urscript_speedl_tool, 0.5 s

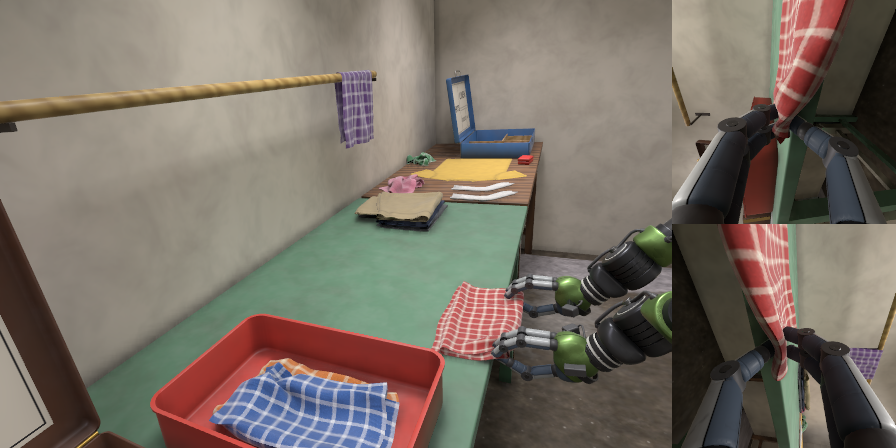R 361 508 841, -88 15 45, -13 -99 6, 1, tips 0 -11 147, 12 6 148, -12 7 147. L 261 507 645, -88 15 44, 13 99 -6, 0, tips 0 10 145, 12 -6 148, -12 -4 147. Base. Camera 521, -3 33 94, 100 10 0

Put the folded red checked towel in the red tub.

speedl(in_tool([-0.003, 0.059, 0.000, 0.13, 0.00, 0.00]), a=5) # right
rq_move(255) # right
set_thumb([0.000, 0.000, 0.000]) # right
set_index([0.000, 0.000, 0.000]) # right
set_middle([0.000, 0.000, 0.000]) # right
speedl(in_tool([-0.003, -0.057, 0.001, -0.13, 0.00, 0.01]), a=5) # left
rq_move(255) # left
set_thumb([0.000, 0.000, 0.000]) # left
set_index([0.000, 0.000, 0.000]) # left
set_middle([0.000, 0.000, 0.000]) # left
set_base([0.000, 0.000, 0.000])
